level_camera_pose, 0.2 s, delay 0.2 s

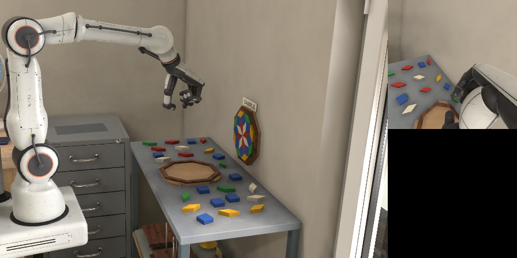R -40 389 1555, -9 99 5, 74 3 67, 20, tips 23 36 155, 24 93 157, 9 62 105, -14 57 94, -30 55 85. Base. Camera 618, 1 28 96, 100 -3 0
R490597639491599505574503567020t500500500i500500500m500500500r500500500l500500500 B500500500

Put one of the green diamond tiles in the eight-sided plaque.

R483603661489599508568502573016t501505500i500501500l501500500
